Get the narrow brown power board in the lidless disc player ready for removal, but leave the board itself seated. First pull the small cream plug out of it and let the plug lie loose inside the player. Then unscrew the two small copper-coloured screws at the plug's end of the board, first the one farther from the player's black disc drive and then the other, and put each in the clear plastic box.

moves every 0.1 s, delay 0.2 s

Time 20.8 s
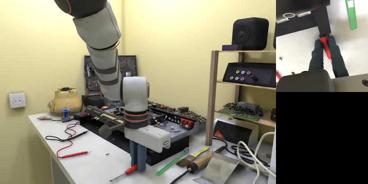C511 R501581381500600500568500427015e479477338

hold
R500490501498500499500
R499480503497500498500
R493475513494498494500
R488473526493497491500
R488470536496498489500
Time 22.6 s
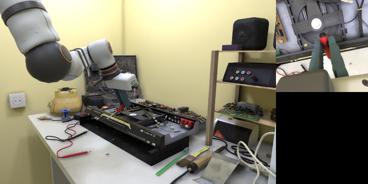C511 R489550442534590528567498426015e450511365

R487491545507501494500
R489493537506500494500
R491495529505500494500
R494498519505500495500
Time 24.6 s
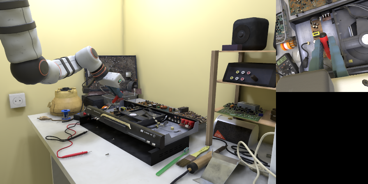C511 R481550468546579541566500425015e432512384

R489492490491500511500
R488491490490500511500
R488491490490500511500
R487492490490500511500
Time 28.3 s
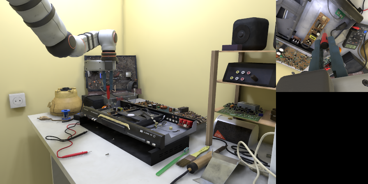C511 R472543472500600500400500493014e443496411

R499496499500490500500
R499493498500479500500
R497492496500467500500
R495492493499458499500
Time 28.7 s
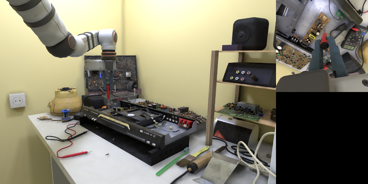C511 R472542471500600500403500477014e443496411

R494495491499453499500
R494498489499451500500
R494499488499451500500
R494499487500451500500
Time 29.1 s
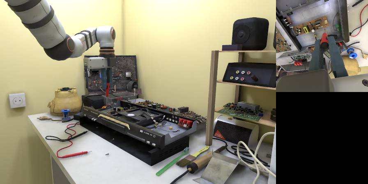C511 R470540468500600500441500420014e443499407

R494500487500451500500
R495500487499451499500
R496500487499453499500
R495501487500456500509
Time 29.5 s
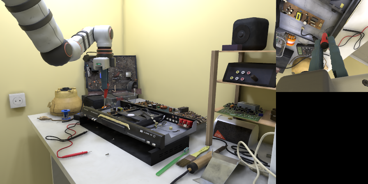C511 R468540463500600500512500401014e442502402

R495502488500462500500
R495502490500470499500
R495505492500483499500
R496507493500494500500
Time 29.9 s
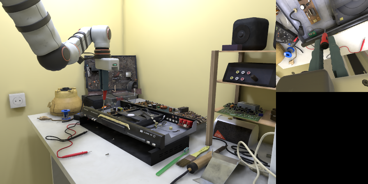C511 R467541458500600500565500424015e442505398

R498505496
hold
hold
hold
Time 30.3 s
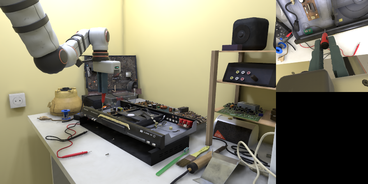C511 R466543456500600500569501427015e441507395

R495499497
R492500493
R492500492
R493500493
R495500496
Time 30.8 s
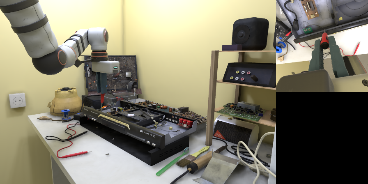C511 R464543454500600501568500427015e440508393

hold
hold
hold
R499499500500500500490
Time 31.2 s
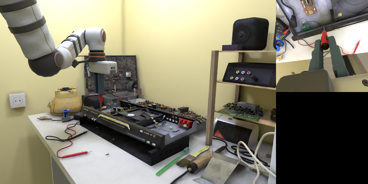C511 R463543453500600500568500427015e439508393

hold
hold
hold
R500499500500501500500
R502496503500507500500
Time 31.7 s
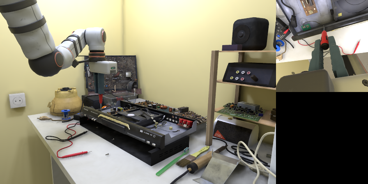C511 R463543453500600500568500427014e439508393

R505494507500515500500
R505494511500527500500
R503496513500539500500
R501497514500546500500
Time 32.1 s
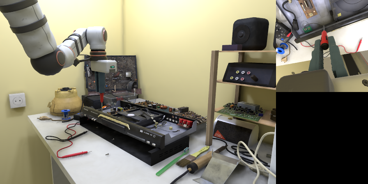C511 R465542455500600500555500416014e441506396

R500498514500548500500
R501498513500548500500
R502498512501548500500
R502499512501548500500
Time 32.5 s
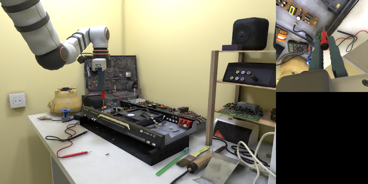C511 R466541462500600499488499401014e440503402

R502500511501548500500
R503501510501547500500
R504503508501544500500
R504503505501537500500
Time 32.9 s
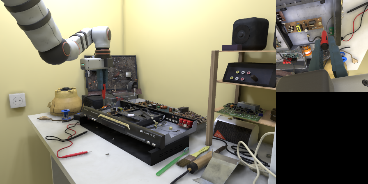C511 R467541467500600500424500435014e441500407

R503503503501529500500
R502503501500521500500
R501502500500514500500
R500500500501507500500
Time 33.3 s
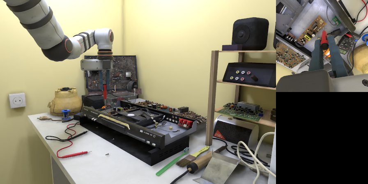C511 R469543469500600500402500481014e442498409

hold
hold
R498502499
R498505499
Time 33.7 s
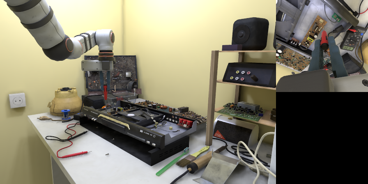C511 R469543470500600500400500491014e442498409

R498506499
R499505499
R499504499
hold
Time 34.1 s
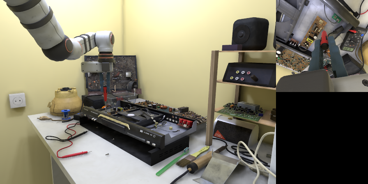C511 R469545470500600500400500491014e441498408

R499502500
hold
hold
R498503501500476500500
